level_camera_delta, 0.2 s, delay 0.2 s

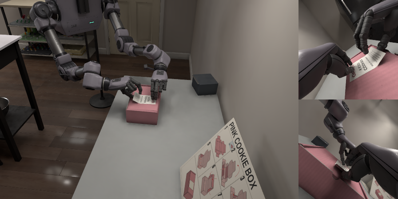R -49 604 949, 71 71 -7, 71 -70 7, 26, tips 15 23 125, 22 64 125, 5 64 125, -11 40 65, -27 37 59. L 36 613 935, -7 86 -51, 11 51 85, 3, tips 19 -39 124, 21 -58 125, 5 -57 125, -11 -40 66, -27 -38 60. Base. Camera 1506, 1 56 83, 100 -2 0

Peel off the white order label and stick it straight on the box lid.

R489499501500500500499t500501500i500500500m500500500r500500500l500500500 L501511503501500499525t489526503i500500500m500500500r500500500l500500500
